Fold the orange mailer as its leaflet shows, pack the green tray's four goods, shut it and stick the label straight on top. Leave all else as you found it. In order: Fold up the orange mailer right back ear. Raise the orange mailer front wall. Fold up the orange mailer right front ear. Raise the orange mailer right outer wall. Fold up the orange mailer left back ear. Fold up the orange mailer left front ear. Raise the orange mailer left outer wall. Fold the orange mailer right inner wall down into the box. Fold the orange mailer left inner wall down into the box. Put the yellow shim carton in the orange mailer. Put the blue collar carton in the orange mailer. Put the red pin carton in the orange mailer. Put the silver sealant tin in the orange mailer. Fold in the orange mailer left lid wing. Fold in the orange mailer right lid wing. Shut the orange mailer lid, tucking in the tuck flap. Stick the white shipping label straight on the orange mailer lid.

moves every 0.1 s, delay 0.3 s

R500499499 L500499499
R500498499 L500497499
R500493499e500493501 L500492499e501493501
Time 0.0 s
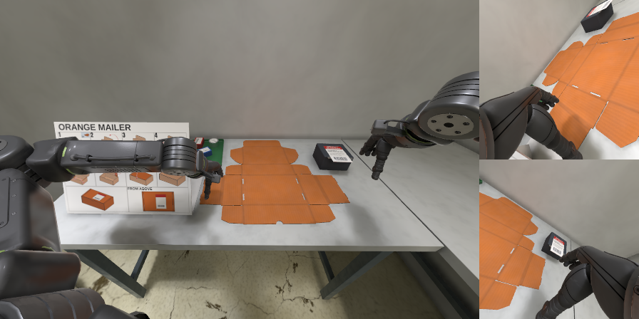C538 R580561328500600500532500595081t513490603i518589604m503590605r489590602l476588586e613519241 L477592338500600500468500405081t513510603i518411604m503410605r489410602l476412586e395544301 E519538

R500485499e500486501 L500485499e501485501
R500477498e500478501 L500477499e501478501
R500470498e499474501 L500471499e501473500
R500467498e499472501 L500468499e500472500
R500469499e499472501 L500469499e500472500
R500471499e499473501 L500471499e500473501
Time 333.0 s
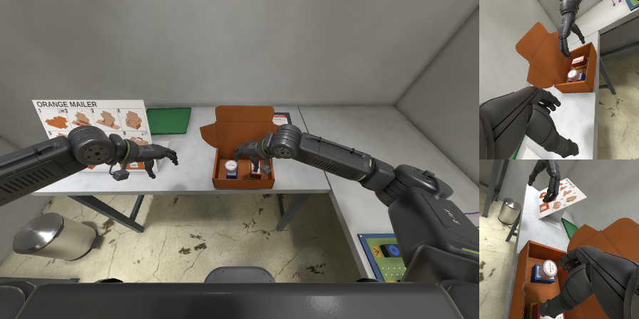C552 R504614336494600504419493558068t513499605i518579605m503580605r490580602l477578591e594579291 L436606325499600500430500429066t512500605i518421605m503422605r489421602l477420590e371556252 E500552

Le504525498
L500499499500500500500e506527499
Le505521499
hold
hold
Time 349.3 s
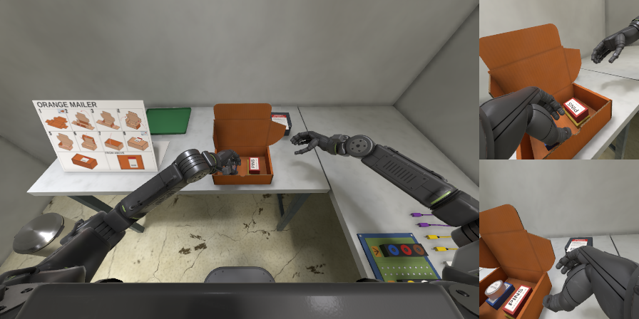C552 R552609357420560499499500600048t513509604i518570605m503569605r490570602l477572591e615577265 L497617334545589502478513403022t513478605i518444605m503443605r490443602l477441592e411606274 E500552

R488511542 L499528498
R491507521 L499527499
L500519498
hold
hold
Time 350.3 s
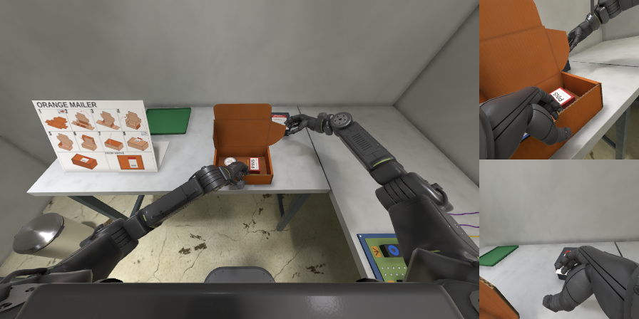C552 R551613385419559499499500600048t513509604i518570605m503569605r490570602l477572591e594583288 L504633334543590503478514404022t513478605i518444605m503443605r490443602l477441592e416610270 E500552

R498498498 L498499499
hold
L498499499
hold
hold
Lt500497500i500502500m500503500r500504500l500503500
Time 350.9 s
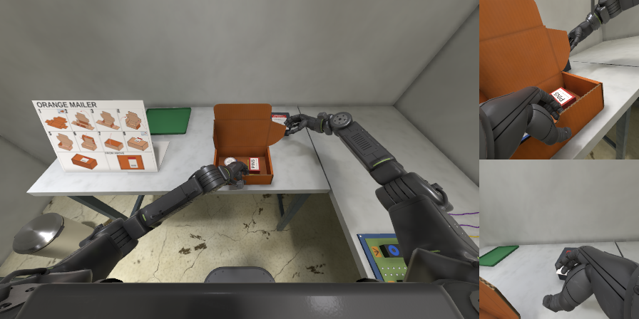C552 R551613385419559499499500600048t513509604i518570605m503569605r490570602l477572591e595583288 L503633334543590503478514404022t513478605i518444605m503443605r490443602l477441592e416610270 E500552

Lt500495500i500504500m500505500r500506500l500505500
Lt500495500i500504500m500505500l500505500
Lt500495500i500504500m500506500r500506500l500505500
Lt500495500i500505500m500506500r500506500l500505500
Lt500495500m500506500r500506500l500505500
Lt500494500i500505500m500506500r500506499l500505500
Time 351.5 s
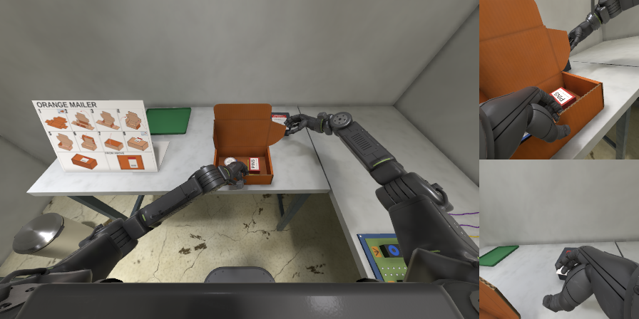C552 R551613385419559499499500600048t513509604i518570605m503569605r490570602l477572591e595583288 L503633334543590503478514404012t513473605i518448605m503449606r490450603l477447592e416610270 E500552

Lt500494500i500505500m500505500l500505500
Lt500499499i500505500l500505500
Lt500496499i500503500r500502500l500505500
Lt501483494i499507497m500504498r500504500l500505500
Lt503470486i499514493m501507496
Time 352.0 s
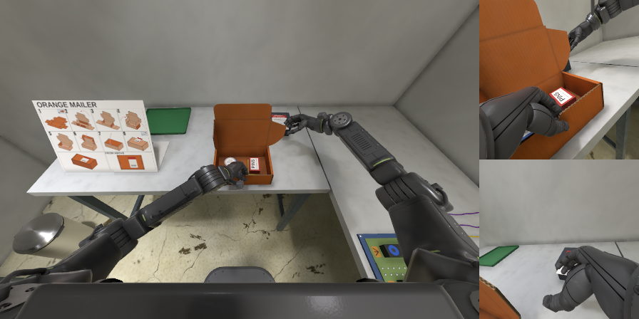C552 R551613385419559499499500600048t513509604i518570605m503569605r490570602l477572591e595583288 L503633334543590503478514404001t513468605i518453606m503457606r490457602l476454592e416610270 E500552

R497499499 Lt505463478i499518490m501510494l501502500
R490501499 L499500499i498519490
R482503499 L499501499i498521489m500511493r501505498l501501500
R477503498 L499501499t503467479m500512493r501505497l500501500
R476501496
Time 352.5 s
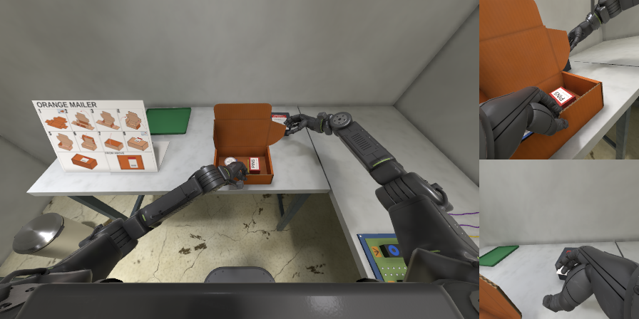C552 R550613385419559499499500600048t513509604i518570605m503569605r490570602l477572591e595583288 L503633334543590503478514404000t514465604i518454605m504457606r490460602l477459592e416610270 E500552

R482499488
R490499480
R495499473
R494499471
R490499472
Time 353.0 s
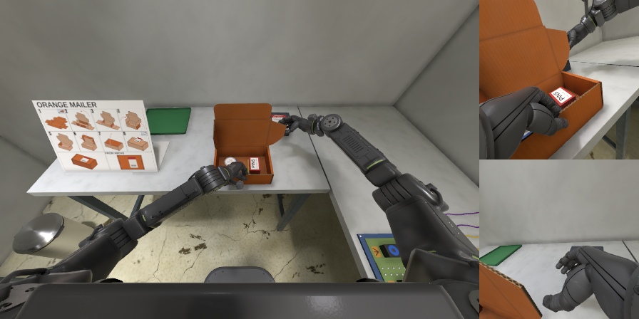C552 R542614383419559499499500600048t513509604i518570605m503569605r490570602l477572591e594584288 L503633334543590503477514404000t514464604i517454605m504457605r490461602l477460592e416610270 E500552

R486498474 Lt502467480
R482497477
R478496480t502497500e508494496
R474494487
R474493493t504495501
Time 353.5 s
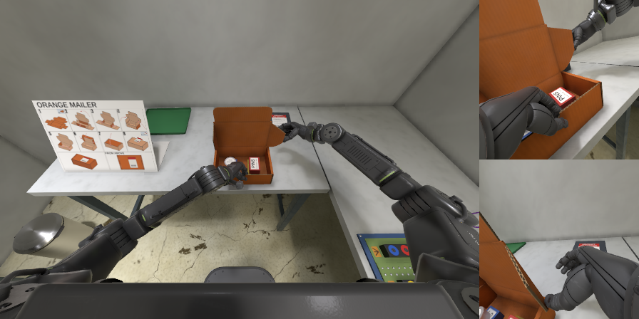C552 R538614372419559499499500600045t510512604i518570605m503569605r490570602l477572591e602584279 L503633334543590503477514404000t514464604i517454605m504457605r490461602l477460592e415610270 E500552

R480494497t505495501
hold
R495498499t505497500
Rt505498500
hold
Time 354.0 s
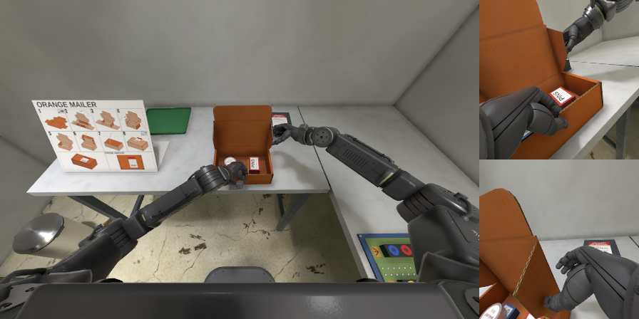C552 R530612369419559499499500600048t511508605i518570605m503569605r490570602l477572591e603582280 L503633334543590503477514404000t514464604i517454605m504457605r490461602l477460592e415610270 E500552

Lt501467480
Rt503500500
R495499499t500504500i500495500m501495500r500495500l500493500
R488497498t499505500
R481496499i500495500m500495500r500495500l500494500
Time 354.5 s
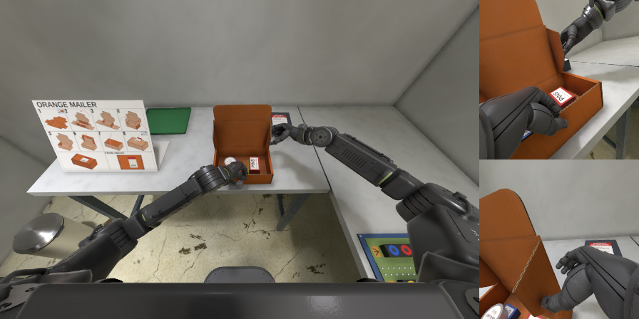C552 R530612369419559499498500600050t514507605i518570605m503569605r490570602l477572591e603582281 L503633334543590503477514404000t514464604i517454605m504457605r490461602l477460592e415610270 E500552

R477497500t500505500i500495500m500495500r500495500l500494500
R475498501t501505500i500495500m500495500r500495500l500493500
R475498502t502505500i500495500m500495500r500495500
R479498502t502505500i500495500m500495500r500495500l500494500
Rt502500500i500495500m500501500r500501500l500495500
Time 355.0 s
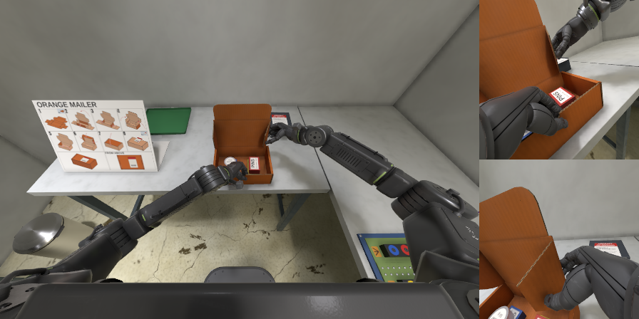C552 R523611369419559499498500600037t511513604i518562605m503562605r490562602l477561591e600582283 L503633334543590503477514404000t514464604i517454605m504457605r490461601l477460592e415610270 E500552

Ri500495500m500501500l500495500
Rt502505500i500499500m500498500r500499500l500499500 Lt500467480m500510494r500501500
Rt503513498i499495499m500495499
Rt504521496i499491497m500493498
R499500499t504521495i499489497m500493498r500496499
